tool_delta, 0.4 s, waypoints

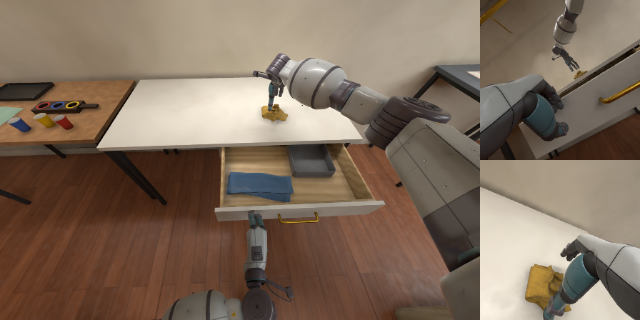R 186 517 805, 2 100 4, 41 -4 91, 119, tips 21 -14 152, 30 130 153, 5 130 155. L 58 670 189, -3 71 70, 4 70 -71, 33, tips 21 -31 153, 30 -85 155, 6 -85 154. Base. Camera 749, 0 80 61, 100 0 0

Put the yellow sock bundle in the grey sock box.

R498502578500500501499t500500499i500500500m500499500 L500499501500500500501t500500500i500500500m500501500 B500500500
